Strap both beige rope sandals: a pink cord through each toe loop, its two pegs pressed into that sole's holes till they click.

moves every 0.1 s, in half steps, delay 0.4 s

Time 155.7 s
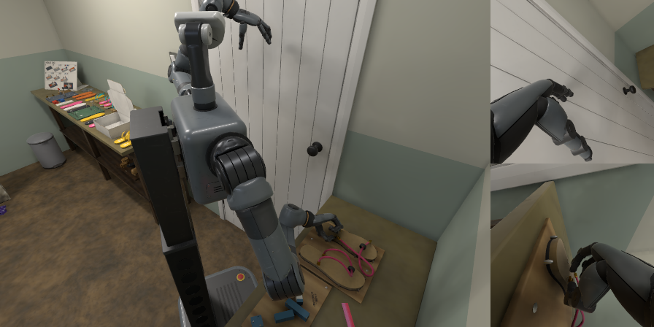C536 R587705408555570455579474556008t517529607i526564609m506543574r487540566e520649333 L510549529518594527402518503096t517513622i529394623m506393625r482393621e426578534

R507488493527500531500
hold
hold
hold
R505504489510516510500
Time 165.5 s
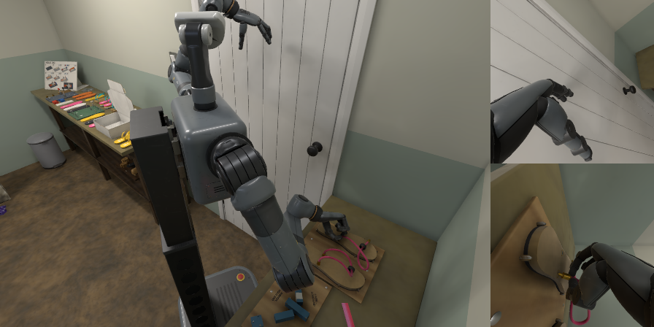C536 R591702403546564439586483548000t516536608i525554610m506545564r486543556e527648337 L510549529518594527402518503096t517513622i529394623m506393625r482393621e426578534

R491500506506488495500
R491502506506488495500
R492502504506490495500
R492502504505492496500
hold
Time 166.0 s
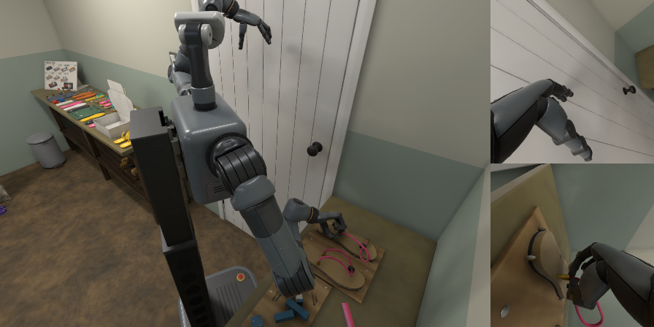C536 R589701405556564447580476555000t516537608i524553609m506545563r486543556e526647333 L510549529518594527402518503096t517513622i529394623m506393625r482393621e426578534

hold
hold
hold
R500500500
hold
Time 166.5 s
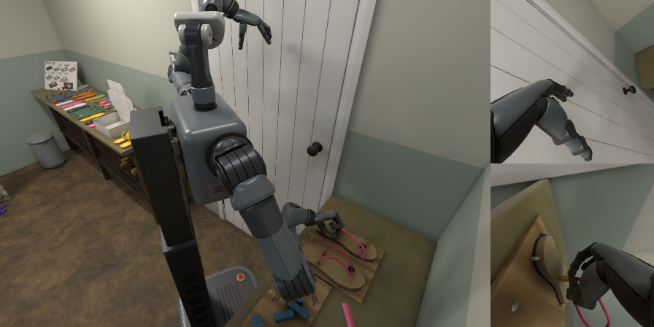C536 R588701407561564454575471559000t516537608i524553609m506545563r486543556e526646331 L510549529518594527402518503096t517513622i529394623m506393625r482393621e426578534

hold
hold
R500500500
hold
hold
hold
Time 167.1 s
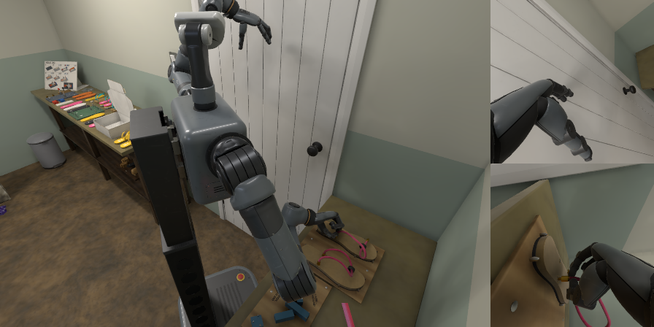C536 R588701407561564454575471559000t516537608i524553609m506545563r486543556e526646331 L510549529518594527402518503096t517513622i529394623m506393625r482393621e426578534

hold
R498500499t503504497i500496497m500499502r500499502
R497498500502500501500t502497499i501504499m500499506r500498506
R493494503504502505500t502491499i501511499m500499507r500498506
R490488508508506510500t501490500i501512499m500498508r500499505
R486482512513510516500i501510500m500500506r500499505
R484480513522516528500i500504501m500500505r500499504
R485480511531520536500m500501502
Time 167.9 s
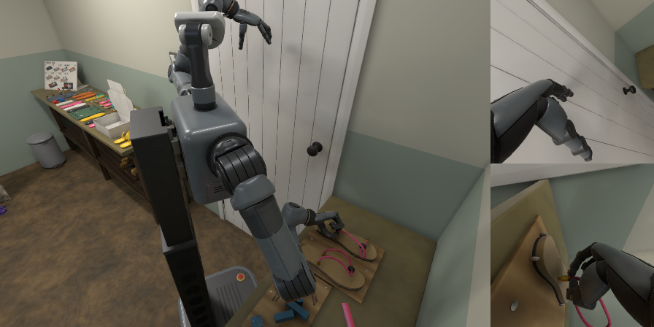C536 R587701407560566454576471558000t517534607i525557609m506544568r487541561e526646331 L510549529518594527402518503096t517513622i529394623m506393625r482393621e426578534

R485480511540524540500
R485482511540526540500e483506496
R490488508526516526500
hold
hold
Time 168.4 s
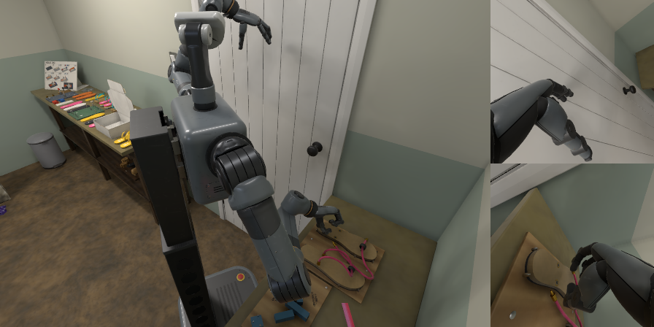C536 R582697411531589467590483539012t517526607i526566609m506544575r487540566e521648330 L510549529518594527402518503096t517513622i529394623m506393625r482393621e426578534

R500500500
R500500497500506500500
R504504483509530504500
R510508468517554507500
R512510462520566507500
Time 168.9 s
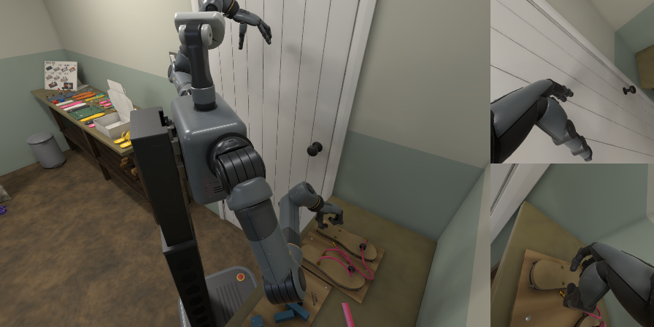C536 R580695412519595476595489531012t517526607i526566609m506544575r487540566e520648330 L510549529518594527402518503096t517513622i529394623m506393625r482393621e426578534

R509510462522568503500e468522529
R509512462522568501500e469520527
R509518462519566497500e468518529
R506526467518560495500
R505532472515548493500
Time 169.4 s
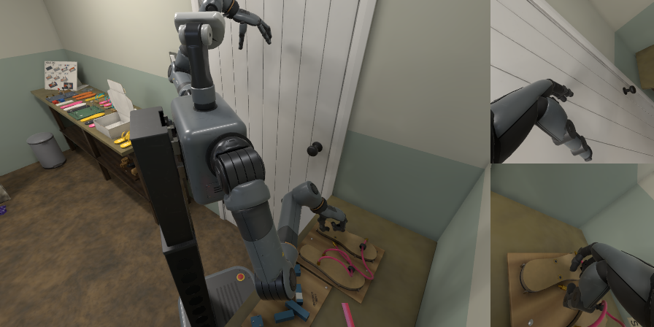C536 R582697405505599486598493482012t517526607i526566609m506544575r487540566e513653336 L510549529518594527402518503096t517513622i529394623m506393625r482393621e426578534

R503538478509536494500
R502538487505524496500
R499526494502512497500
hold
R500500500
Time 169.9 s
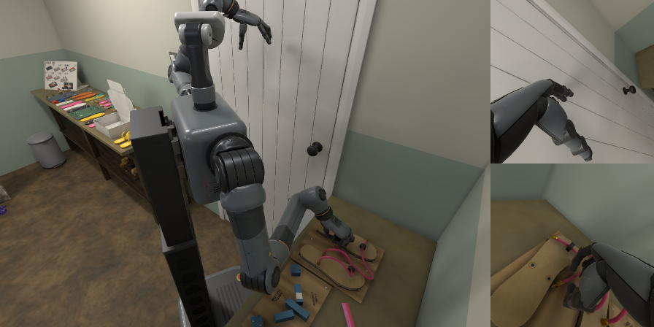C536 R584705397505600500576496436012t517526607i526566609m506544575r487540566e505657343 L510549529518594527402518503096t517513622i529394623m506393625r482393621e426578534

hold
hold
R499506504497502500500
R498512510496504499500
R498512510494502501500
R495512507493498503500
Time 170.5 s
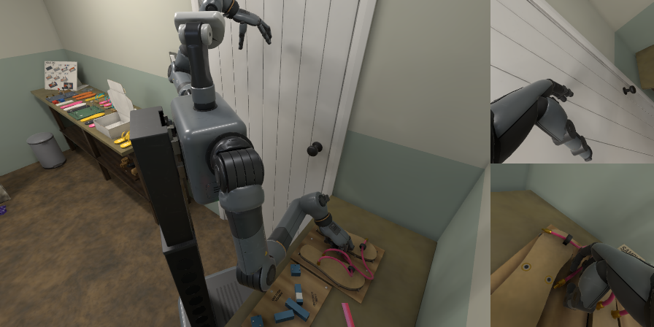C536 R584708397506600501573496432012t517526607i526566609m506544575r487540566e504658344 L510549529518594527402518503096t517513622i529394623m506393625r482393621e426578534

R493510503492492504500
R492506497491488506500
R490502493487482508500
R489500492486476510500e514494480
R490500493486474510500e514492476
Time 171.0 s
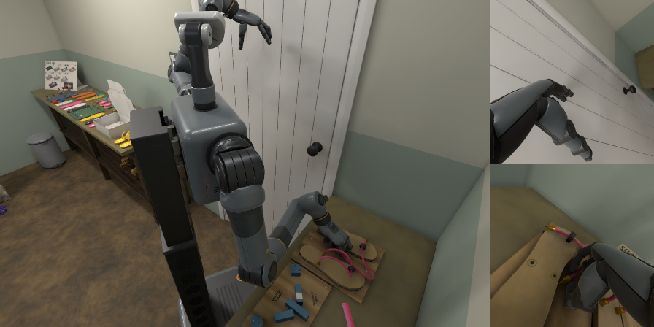C536 R583712398505600495574493433012t517526607i526566609m506544575r487540566e505658347 L510549529518594527402518503096t517513622i529394623m506393625r482393621e426578534

R492500494486476510500
R493500495491484506500
hold
hold
hold
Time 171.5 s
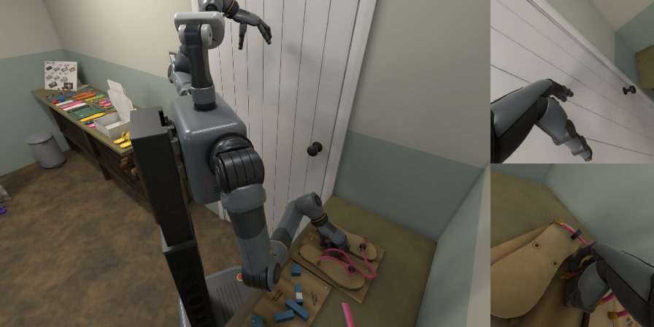C536 R580712396499599483585492449012t517526607i526566609m506544575r487540566e508657342 L510549529518594527402518503096t517513622i529394623m506393625r482393621e426578534

hold
hold
hold
hold
R502500501t501502501i500497500
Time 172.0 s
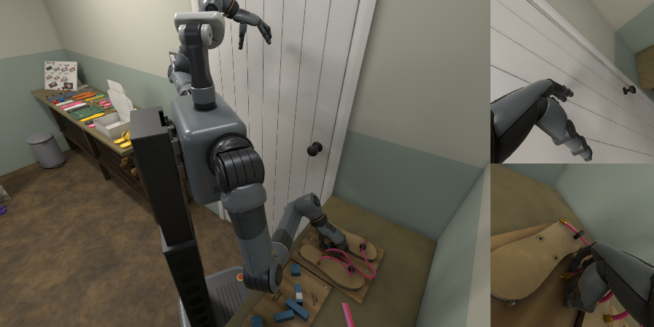C536 R580712396499598481588492453012t517526607i526566609m506544575r487540566e508657341 L510549529518594527402518503096t517513622i529394623m506393625r482393621e426578534

R506500499508492499500t500505500i499495499
R508502496517482497500
R507502493518480498500t500500499i500499500
R506504495516484499500t501500499i500498499m500500499
R505508496510490500500t501502499i500496498m500500497r500500498
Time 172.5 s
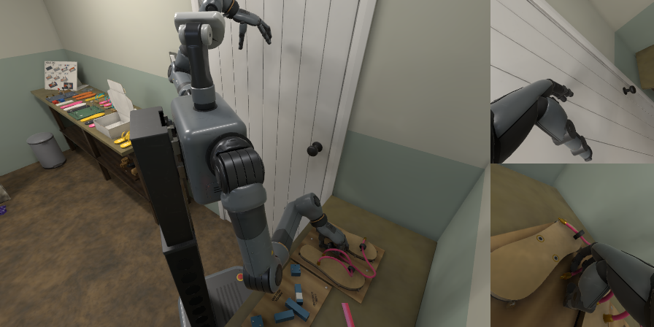C536 R580712396499598482588492453011t517527608i526565609m506544575r487540566e508656340 L510549529518594527402518503096t517513622i529394623m506393625r482393621e426578534

R500500500497502500500t501505499i500495498r500500497
R499498502497502500500i500495498m500500497
Rt500504499m500500497r500500497
Rt500503499i500497499m500500497r500500497
Rt500503500m500500497
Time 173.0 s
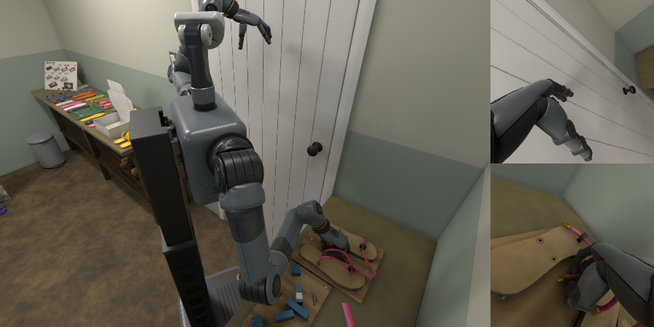C536 R581712395501600494594496465005t518531606i525560607m506544573r487540565e506654333 L510549528518594527402518503096t517513622i529394623m506393625r482393621e426578534

Rt500503500i500497500m500500497r500500497
Rt500501500i500498501m500500497
Rt499498501i500501502m500500497r500501498
Rt499499501m500500501r500501501
Ri500501501m500500504r500501503
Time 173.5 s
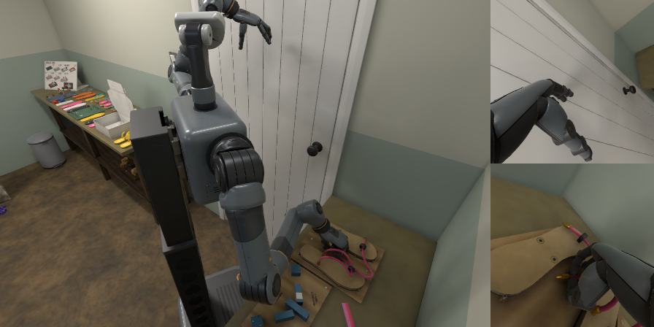C536 R581712395501600493593496465000t518535606i525556607m506544568r487540561e506654333 L510549529518594527402518503096t517513622i529394623m506393625r482393621e426578534

Rm500500505r500500504
R501500498m500500505r500500504
R502500501501498498500
R501500506r500500502
Rm500500501
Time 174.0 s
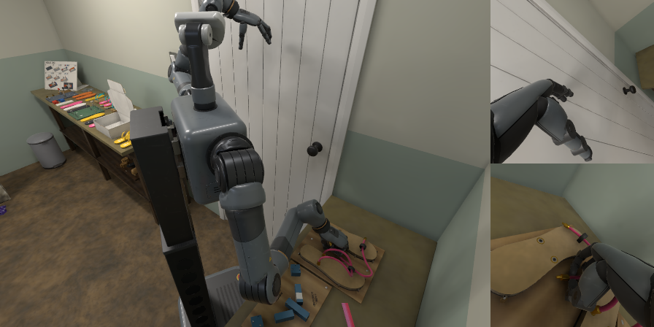C536 R581712395501600493593496464000t517534607i525557609m506544569r487541561e506654333 L510549529518594527402518503096t517513622i529394623m506393625r482393621e426578534

hold
hold
Rt501502499i500498499
R500502500t501504498i500495498m500500498r500500499
Rt501507498i499494497m500500497r500500497
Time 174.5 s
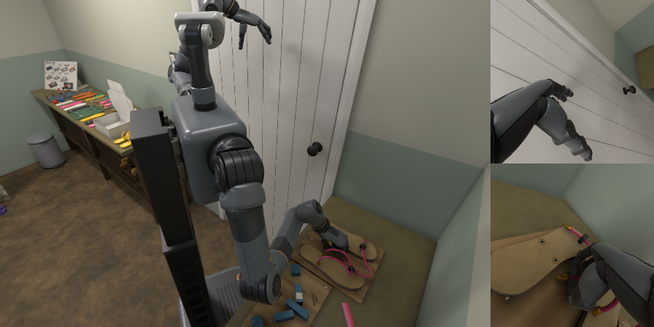C536 R582712396502600494594496465000t517534607i525557609m506544573r487541565e506654333 L510549529518594527402518503096t517513622i529394623m506393625r482393621e426578534

R500502500t501506498
R500504500i500495497m500500497r500500497
Rt501506498m500500497r500500497
Rm500500497
Rm500500497r500501497
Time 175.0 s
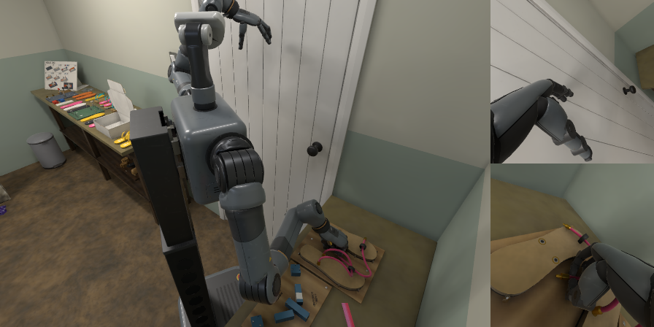C536 R582712396502600494594496465000t518536607i525555608m506544570r487541562e506654333 L510549529518594527402518503096t517513622i529394623m506393625r482393621e426578534

Rm500500497
Rm500500497r500501498
Rm500501498r500501498
R501502498
Rm500501499r500501499
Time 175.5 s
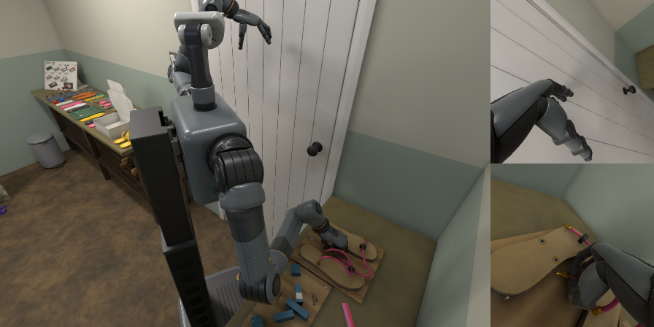C536 R582712396502600494594496465000t518536606i525555608m506544565r487542558e506654333 L510549529518594527402518503096t517513622i529394623m506393625r482393621e426578534

R500500500
hold
hold
hold
Rt500505498
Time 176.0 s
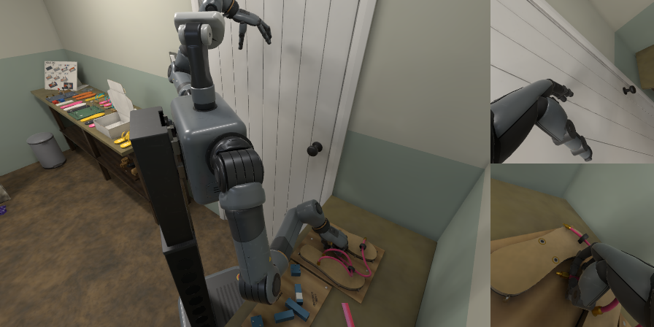C536 R582712396502600494594496465000t518536607i525555608m506545563r486543556e506654333 L510549529518594527402518503096t517513622i529394623m506393625r482393621e426578534

Rt500502499i500498499m500499503r500499503
Rt499498500i500502500m500500506r500499505
Rt499496501i500505501m500498509r500497508
Ri501505501m500499508r500498507
Rt500496501m500500506r500499505
Rr500500503
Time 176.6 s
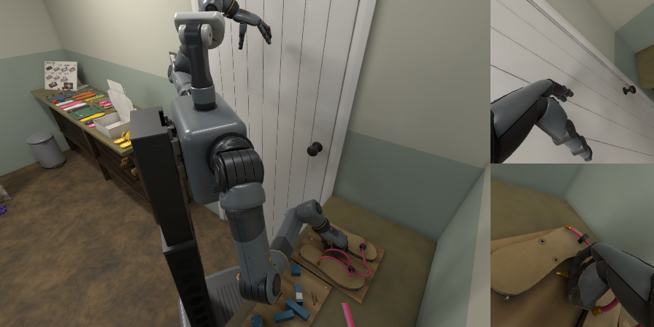C536 R582712396502600494594496465000t518536607i525555608m506544565r487542558e506654333 L510549529518594527402518503096t517513622i529394623m506393625r482393621e426578534

Rt500497501
R500502500
R500502503
R499502504
R499502504t500499502
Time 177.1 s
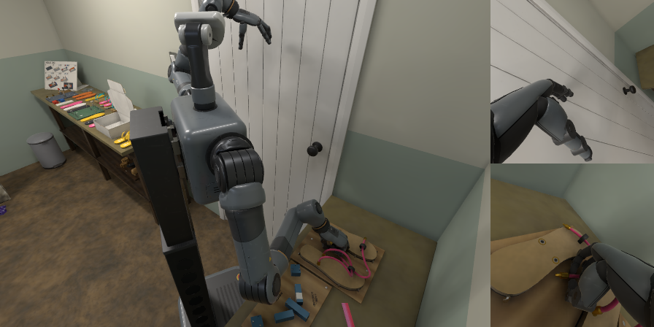C536 R582712396502600494594496465003t517533607i525560609m506544575r487540566e506654333 L510549529518594527402518503096t517513622i529394623m506393625r482393621e426578534

hold
hold
R502502504
R504500505
hold
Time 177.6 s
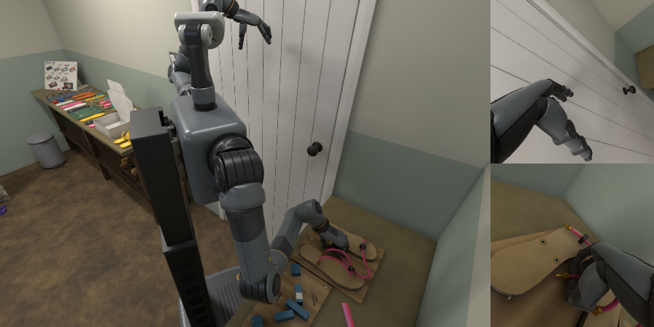C536 R581712397502600494594496465003t517532607i525561609m506544575r487540567e506654334 L510549529518594527402518503096t517513622i529394623m506393625r482393621e426578534

hold
Rt501499501
Ri500499500
Rt501502500i500497500
Rt500505500i499495500
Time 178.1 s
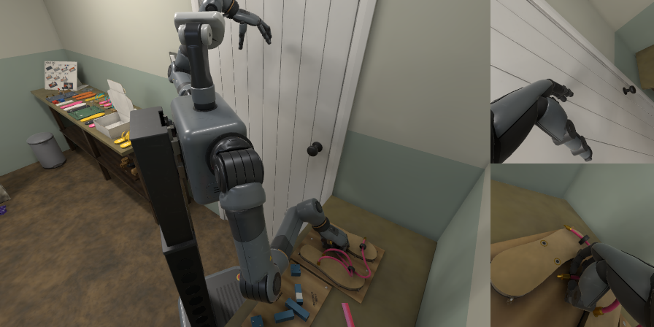C536 R582712397502600494594496465004t517532608i525561609m506544575r487540567e506654334 L510549529518594527402518503096t517513622i529394623m506393625r482393621e426578534

Ri499495500
Rt500504500i500495500
Rt500503500i499495500
Ri499494499
Rt500501499i500498499
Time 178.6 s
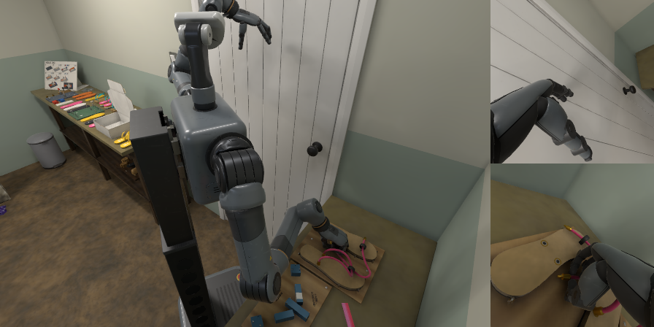C536 R582712397502600494594496465000t517535608i525557609m506544575r487540567e506654334 L510549529518594527402518503096t517513622i529394623m506393625r482393621e426578534

Rt501504498i500495497m500500499r500500499
Rt501508496i499493495m500500497r500500497
Ri499492495
Rm500500497r500500497
R500502500t501505498i500494497m500500497r500500497
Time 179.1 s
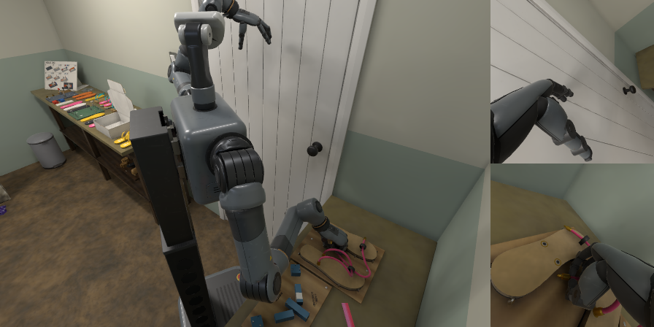C536 R582712397502600494594496465000t517535608i525554610m506544575r487540567e506654334 L510549529518594527402518503096t517513622i529394623m506393625r482393621e426578534

Rt501504499i500496498m500500497r500500497
Rm500500497r500500497
Rt501505498i500495497m500500497r500500497
Ri500494497m500500497
Rt501506497m500500497r500501498
Rt501507497i500493496m500500497r500501498
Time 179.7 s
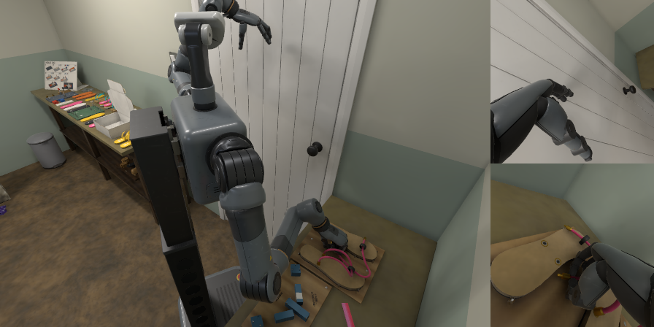C536 R582712397502600494594496465000t517536608i525554609m506544569r487540561e506654334 L510549529518594527402518503096t517513622i529394623m506393625r482393621e426578534

Rt501508497i499492496
R503500500499500502500m500501498r500501499
R503486500495494504500r500501499
R504470501489486505500t501507497i500494496
R509466504484478506500t501504498i500496497r500501499
R513472509477470506500m500499501r500500501
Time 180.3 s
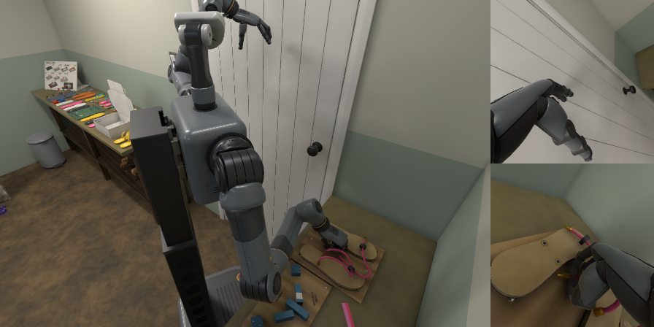C536 R582712397502600494594496465000t517536608i524553609m506544564r487541557e506654335 L510549529518594527402518503096t517513622i529394623m506393625r482393621e426578534

R518476513469462503500m500499502
R519482515464458502500t500504499r500500502
R520486514462456498500m500500502
R520488514461458492500i500496498r500500501e549482503
R519492515460460487500
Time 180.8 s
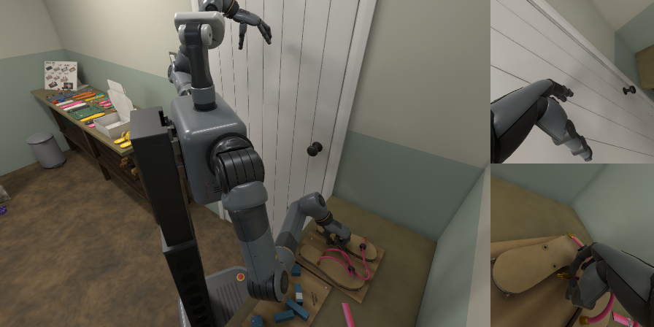C536 R584705398501598478599496485000t517536608i525554609m506545564r487542557e514652334 L510549529518594527402518503096t517513622i529394623m506393625r482393621e426578534

R517496514460462484500m500500501
R514502512459466479500
R510504510464472475500
R505504506480484483500
R502502501493494495500
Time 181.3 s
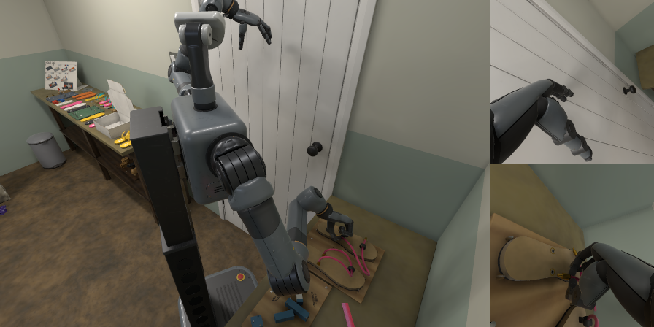C536 R590701401522582447596492527000t517536608i525554610m506544566r487542559e527648336 L510549529518594527402518503096t517513622i529394623m506393625r482393621e426578534

hold
hold
hold
hold
R496502502
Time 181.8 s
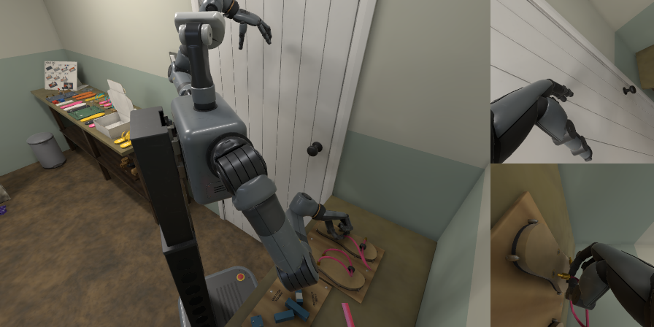C536 R593701402542564436588487545000t517536608i525554610m506544567r487542559e529648338 L510549529518594527402518503096t517513622i529394623m506393625r482393621e426578534

R495506504
R495506504
R495506504
R495506504
R495506504
Rt501504498
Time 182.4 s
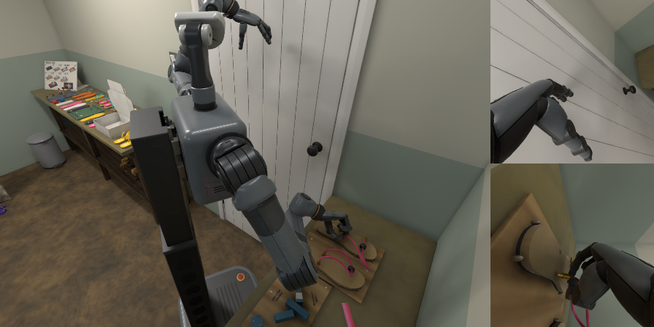C536 R592702403542565436588487545000t517536608i525554610m506544567r487542559e529648339 L510549529518594527402518503096t517513622i529394623m506393625r482393621e426578534

Ri499495497
Rt502505498i500494497m500500499
Rt502506497i500493496m500500498r500500499
Rt502507497i500492496
R493500503501494496500t502508496i499492495m500501498r500501498
R491498506504490491500
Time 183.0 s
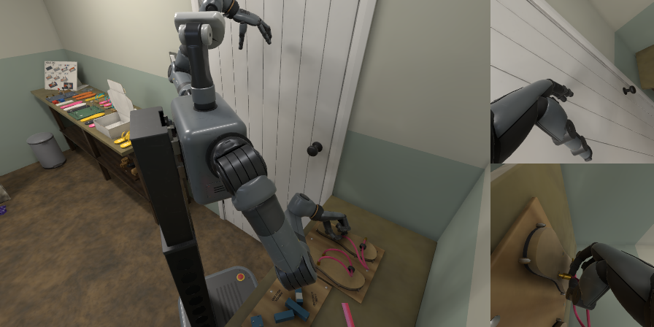C536 R592703403542565436588487545000t516536608i525554610m506544566r487542559e529649339 L510549529518594527402518503096t517513622i529394623m506393625r482393621e426578534

R488500506507488490500
R488500506507486493500m500500499
R488500506509486494500
R488502506507486493500
R489502505507486493500
R491502506509488494500
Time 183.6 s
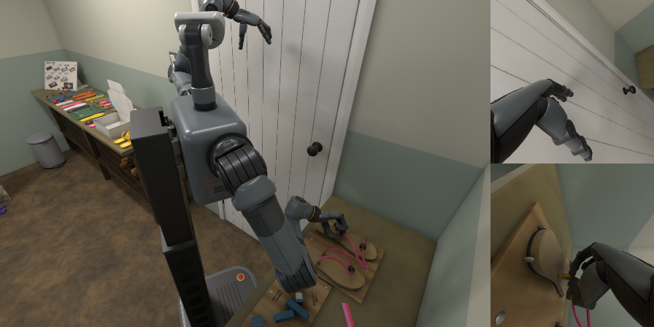C536 R590702405551564443583479552000t516537607i525554609m506545564r486543557e528647336 L510549529518594527402518503096t517513622i529394623m506393625r482393621e426578534

R493502503505492496500
hold
Rt502505498i500494497
Rm500500501r500499501
Rm500499502
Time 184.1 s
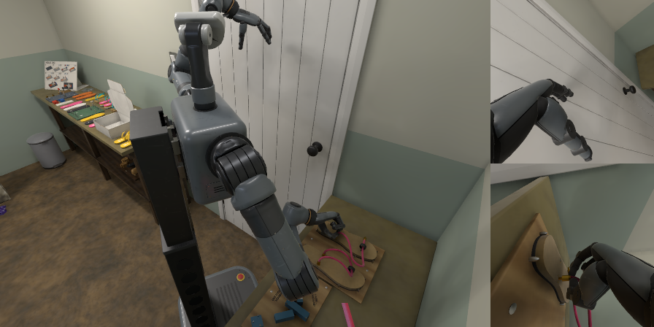C536 R589702406561564453575471559000t516537607i525554609m506545563r486543557e528645332 L510549529518594527402518503096t517513622i529394623m506393625r482393621e426578534

Rt502506497i499493496
Rt502507497
Ri499492496m500501499r500500499
R500504500t502508496i499491495r500501499
R498510499
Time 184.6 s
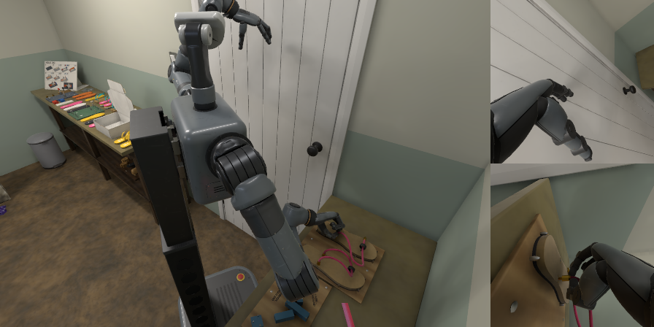C536 R589702406561564453575471559000t516537607i525554609m506544565r487542558e528645331 L510549529518594527402518503096t517513622i529394623m506393625r482393621e426578534

R498516499m500500499
R498520499
R497522498
R496526495
R497528493
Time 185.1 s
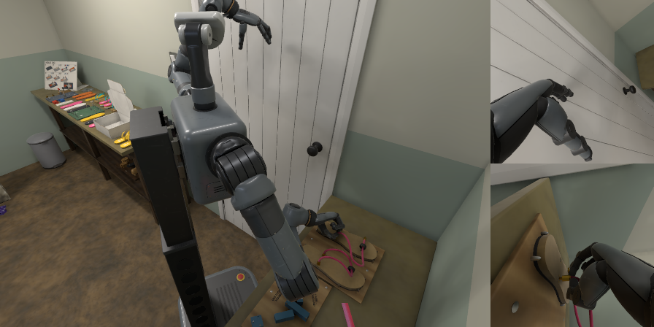C536 R589702406561564453575470559000t516537607i525553609m506545564r486543557e528645332 L510549529518594527402518503096t517513622i529394623m506393625r482393621e426578534

R497526493
R499520494
hold
hold
hold
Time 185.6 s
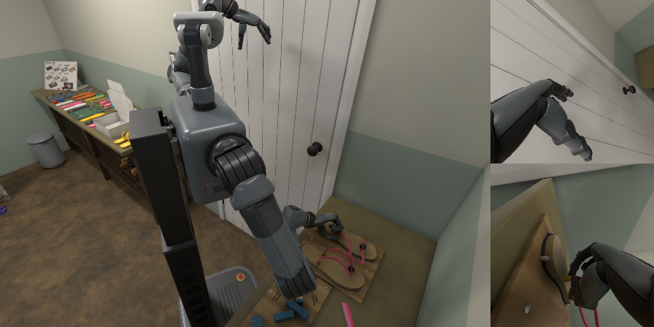C536 R589704407562564454575470559000t514538605i525554609m506545563r486543557e527646333 L509549529518594527402518503096t517513622i529394623m506393625r482393621e426578534

hold
R501514496
R500508497t505503500i500496497m500499502r500499502
R494500501500500503500t504496501i500504499m500500506r500498506
R492490504502500504500t504491502i501509500m500498509r500499507
R490476510506506509500t503490502i501509500m500499508r500499505
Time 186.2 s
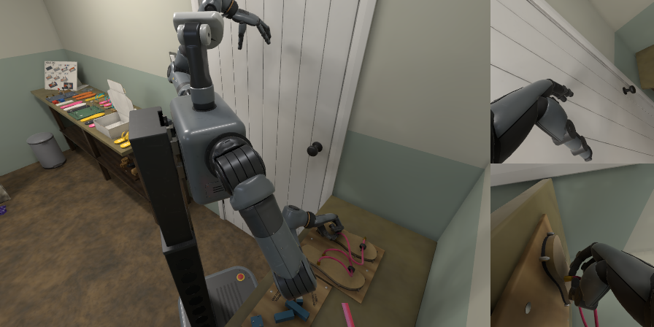C536 R589704407561564454575470559000t513538605i525554609m506545563r486543557e527646333 L509549529518594527402518503096t517513622i529394623m506393625r482393621e426578534

R491462513511512515500t502493501m500500506r500499505
R498452513522524525500t500497500e500504507
R512446511530540533500e499510519
R528454505538552536500t500501500e495520535
R542468495541562531500e494524547
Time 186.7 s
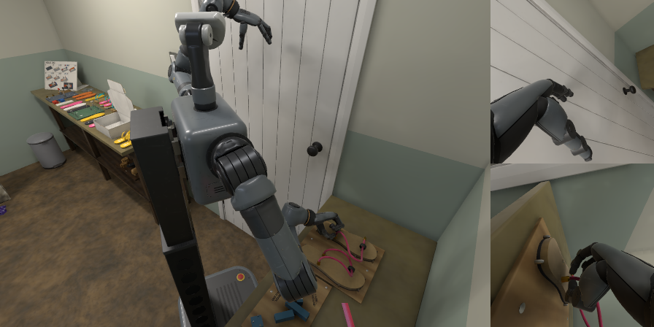C536 R587701408556569455579472555006t517530608i525562609m506543573r487541563e526646332 L510549529518594527402518503096t517513622i529394623m506393625r482393621e426578534

R554486486539570520500e497524557
R560500481534576511500e501522564
R557510474524580504500e505516569
R553518469516580499500e512510570
R547528464507576497500
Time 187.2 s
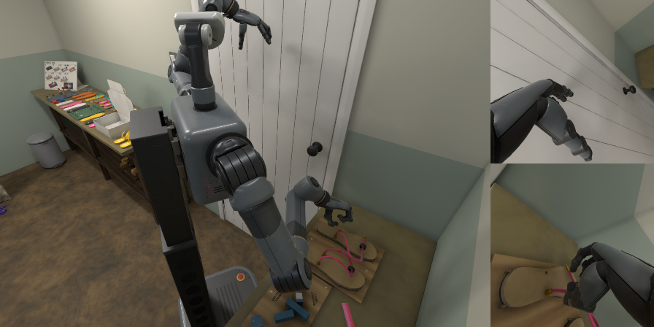C536 R592690410514594468599488506009t517529607i526564609m506544575r487540566e525651342 L510549529518594527402518503096t517513622i529394623m506393625r482393621e426578534

R537536465501568498500
R524546473498550499500
R515548481498532499500
R508530489
R502510497
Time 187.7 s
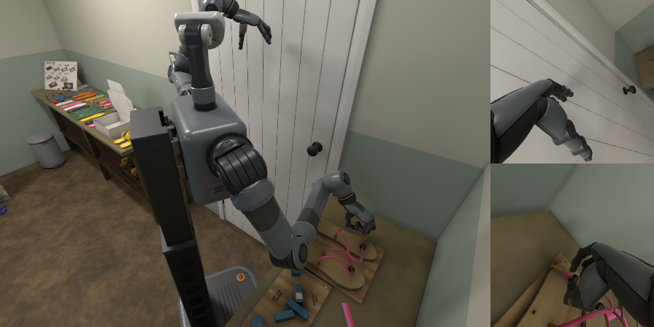C536 R606695402493599484577495436008t518529608i526564609m506544575r487540566e528654361 L510549529518594527402518503096t517513622i529394623m506393625r482393621e426578534

R498502499498500499500
hold
hold
R506508502t500501500i500498500
R509516504t500501499i500498499
